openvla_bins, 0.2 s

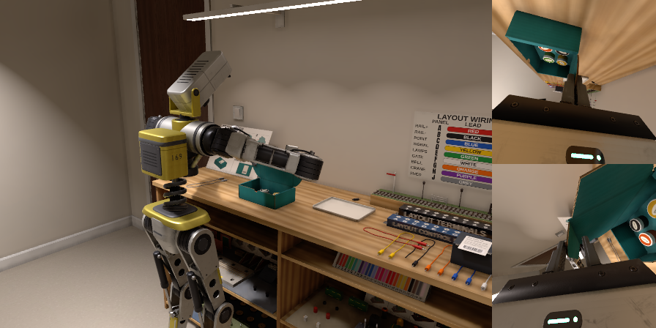R 184 -33 1730, -8 -9 99, -18 98 7, 31. L 49 -3 1938, 53 80 -29, 69 -21 69, 2. Base. Camera 647, -1 -97 -26

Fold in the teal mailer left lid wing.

128 128 128 128 128 128 72 128 128 128 128 128 128 0 128 128 128
